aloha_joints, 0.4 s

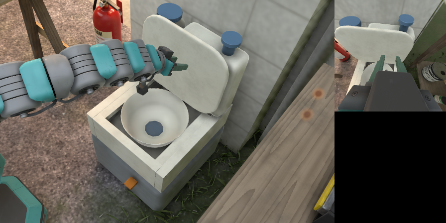R joints -42 9 19 15 -9 14 -34, 749 297 744, 56 55 -62, 70 -71 1, 32. Torso joints 183. Camera 614 -363 1447, 10 56 -82, 99 -8 7
[-0.728, 0.152, 0.340, 0.256, -0.156, 0.247, -0.587, 0.40, 0.183]

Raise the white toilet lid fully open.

[-0.621, 0.097, 0.334, 0.313, -0.214, 0.240, -0.561, 1.00, 0.183]
